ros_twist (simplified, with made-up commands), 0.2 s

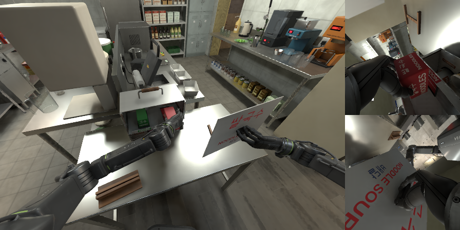R 479 -285 261, 87 49 3, -49 87 0, 35, tips 12 20 104, 18 52 104, 2 82 105, -11 56 102, -23 58 92. L 587 26 210, 88 31 -36, -34 94 -1, 50, tips 12 -8 105, 18 -71 106, 3 -70 106, -11 -65 102, -23 -67 92. Base. Camera 136 2 671, 71 4 -70, 5 -100 0

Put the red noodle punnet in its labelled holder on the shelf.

right_twist: {linear: {x: 0.000, y: 0.000, z: 0.000}, angular: {x: 0.00, y: 0.00, z: 0.00}}
right_gripper: {position: 0.019}
right_thumb: {thumb_x: 0.000, thumb_y: 0.000, thumb_z: 0.000}
right_index: {index_x: 0.000, index_y: 0.000, index_z: 0.000}
right_middle: {middle_x: 0.000, middle_y: 0.000, middle_z: 0.000}
right_ring: {ring_x: 0.000, ring_y: 0.000, ring_z: 0.000}
right_little: {little_x: 0.000, little_y: 0.000, little_z: 0.000}
left_twist: {linear: {x: 0.100, y: 0.034, z: -0.010}, angular: {x: 0.02, y: -0.09, z: 0.01}}
left_gripper: {position: 0.035}
left_thumb: {thumb_x: 0.000, thumb_y: 0.000, thumb_z: 0.000}
left_index: {index_x: 0.000, index_y: 0.000, index_z: 0.000}
left_middle: {middle_x: 0.000, middle_y: 0.000, middle_z: 0.000}
left_ring: {ring_x: 0.000, ring_y: 0.000, ring_z: 0.000}
left_little: {little_x: 0.000, little_y: 0.000, little_z: 0.000}
cmd_vel: {linear: {x: 0.000, y: 0.000}, angular: {z: 0.00}}
